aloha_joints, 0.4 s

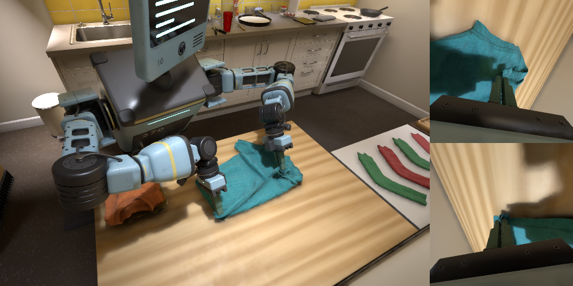R joints 139 14 -104 114 -116 86 20, 519 -17 33, 58 -7 -81, -81 9 -58, 3. L joints 136 71 -102 134 61 -68 152, 509 289 38, 57 -7 -82, 81 -9 57, 4. Torso joints 271. Base. Camera 782 -251 648, -58 45 -68, 58 81 4
[2.374, 1.248, -1.772, 2.330, 1.065, -1.185, 2.656, 0.04, 2.429, 0.238, -1.817, 1.987, -2.026, 1.494, 0.345, 0.03, 0.271, 0.000, 0.000, 0.000]

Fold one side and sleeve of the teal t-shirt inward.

[2.367, 1.253, -1.774, 2.350, 1.050, -1.189, 2.671, 0.00, 2.434, 0.210, -1.839, 2.053, -2.092, 1.544, 0.440, 0.05, 0.271, 0.000, 0.000, -0.001]
